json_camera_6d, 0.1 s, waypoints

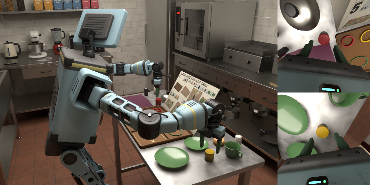R 338 263 1138, 2 93 36, 77 22 -60, 68. L 140 10 1770, 2 93 36, -17 36 -92, 68. Base. Camera 742, -3 -93 -36
{"right": {"position": [0.338, 0.263, 1.138], "rotation": [0.635, -0.289, 0.717, 0.773, 0.217, -0.596], "gripper": 0.068}, "left": {"position": [0.140, 0.010, 1.770], "rotation": [0.985, 0.044, -0.169, -0.174, 0.358, -0.917], "gripper": 0.068}, "base": [0.000, 0.000, 0.000]}

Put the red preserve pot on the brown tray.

{"right": {"position": [0.338, 0.261, 1.139], "rotation": [0.634, -0.289, 0.717, 0.773, 0.216, -0.597], "gripper": 0.068}, "left": {"position": [0.144, 0.024, 1.774], "rotation": [0.984, 0.037, -0.172, -0.174, 0.357, -0.918], "gripper": 0.068}, "base": [0.000, 0.001, 0.000]}
